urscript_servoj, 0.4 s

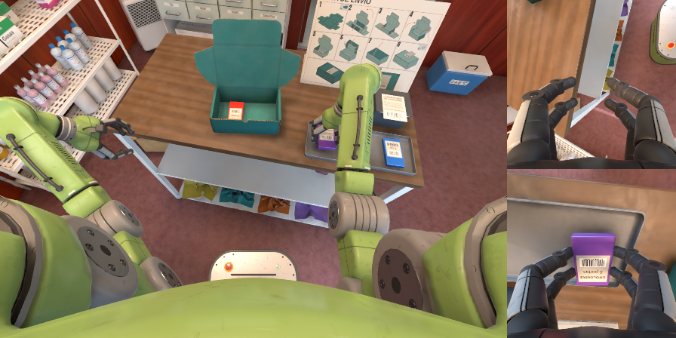R joints 7 -14 80 49 53 -139 -39, 525 -252 35, 10 -2 -99, 10 100 -1, 52, tips 19 -31 146, 18 37 146, -18 36 146, -18 -32 146. L joints 44 -10 75 52 95 -149 27, 476 404 76, 35 -37 -86, -93 0 -38, 44, tips 19 29 146, 18 -30 147, -18 -30 146, -18 29 146. Torso joints 627. Base. Head 0 63. Camera 97 1 634, 45 0 -89, 0 -100 0
servoj([0.1213, -0.2459, 1.3897, 0.8506, 0.9204, -2.4217, -0.6720]) # right
rq_move(149) # right
set_thumb([0.019, -0.031, 0.146]) # right
set_index([0.018, 0.037, 0.146]) # right
set_middle([-0.018, 0.036, 0.146]) # right
set_ring([-0.018, -0.032, 0.146]) # right
servoj([0.7752, -0.1730, 1.3057, 0.9009, 1.6539, -2.5985, 0.4658]) # left
rq_move(166) # left
set_thumb([0.019, 0.029, 0.146]) # left
set_index([0.018, -0.030, 0.147]) # left
set_middle([-0.018, -0.030, 0.146]) # left
set_ring([-0.018, 0.029, 0.146]) # left
set_torso([0.627])
set_base([0.000, 0.000, 0.0000])
set_head([0.0001, 1.0981])

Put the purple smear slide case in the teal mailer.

servoj([0.1178, -0.1779, 1.6372, 0.6664, 1.1557, -2.7193, -0.4327]) # right
rq_move(179) # right
set_thumb([0.019, -0.015, 0.142]) # right
set_index([0.018, 0.012, 0.140]) # right
set_middle([-0.018, 0.008, 0.139]) # right
set_ring([-0.018, -0.008, 0.139]) # right
servoj([0.7755, -0.1741, 1.3034, 0.9034, 1.6523, -2.5968, 0.4636]) # left
set_thumb([0.019, 0.029, 0.147]) # left
set_index([0.018, -0.031, 0.146]) # left
set_middle([-0.018, -0.031, 0.146]) # left
set_ring([-0.018, 0.030, 0.146]) # left
set_torso([0.628])
set_base([0.000, 0.000, 0.0003])
